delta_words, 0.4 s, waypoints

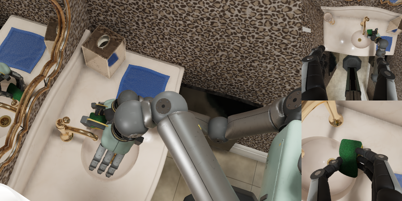R -140 1413 568, -47 88 5, -6 -9 99, 35, tips 0 -32 145, 23 18 146, 0 21 147, -23 20 147. L -64 923 300, -24 97 9, 32 0 95, 126, tips 0 76 145, 23 -74 147, 0 -74 147, -23 -74 147. Camera 2349, 4 91 42, 100 -4 0

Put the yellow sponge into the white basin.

R right 71 down 6 near 75 tipaway 2 ccw 20 tipright 10 close 16t500504500i500499499m500495498r500496499 L left 1 tipaway 0
